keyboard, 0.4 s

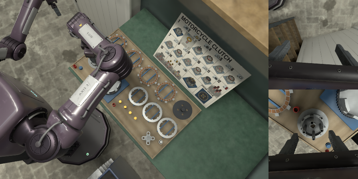R -203 959 451, 0 100 0, -4 0 -100, 73. L -428 930 731, 0 100 0, -39 0 92, 110. Base. Camera 1056, 1 97 26, 100 -1 0

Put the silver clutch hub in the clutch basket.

R> f19
